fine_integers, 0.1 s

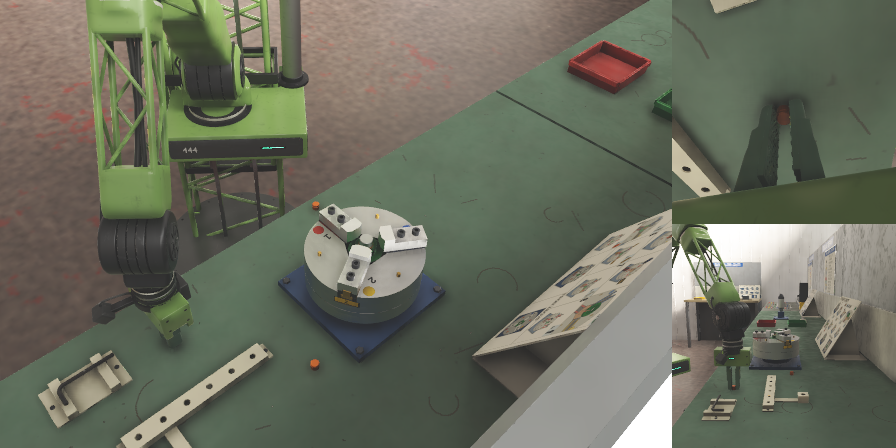R 802 -25 -1, -1 0 -100, -79 -61 0, 13. Base. Camera 1359 180 838, -69 7 -72, 8 100 2
80163,-2467,-62,28184,-13879,-124,1286,0,0,0

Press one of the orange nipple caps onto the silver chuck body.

80166,-2463,-10,28187,-13883,-112,22,-5,4,3
